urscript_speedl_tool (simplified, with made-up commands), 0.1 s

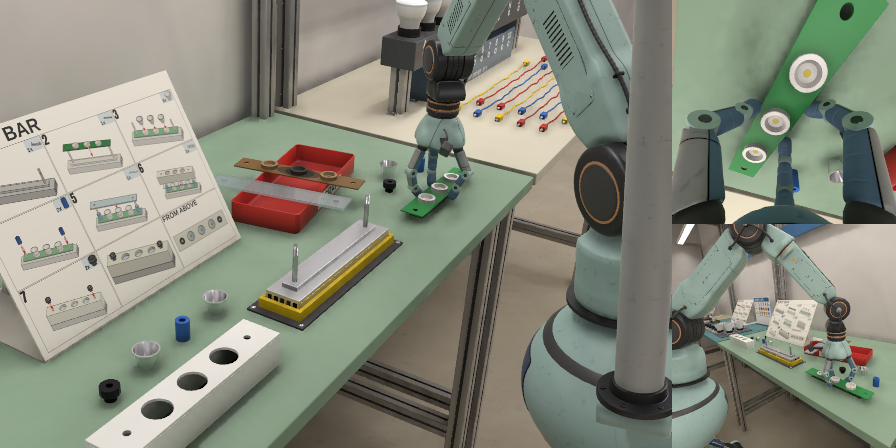R 221 627 1427, 1 100 0, -86 0 50, 54, tips 0 -37 146, 29 18 146, -29 18 146. Base. Camera 647, 2 45 89, 100 -5 0

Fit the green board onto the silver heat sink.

speedl(in_tool([0.000, 0.000, -0.008, 0.00, 0.00, 0.00]), a=5)
rq_move(184)
set_thumb([0.000, 0.000, 0.000])
set_index([0.007, -0.013, -0.007])
set_middle([0.000, 0.000, 0.000])
set_base([0.000, 0.000, 0.00])
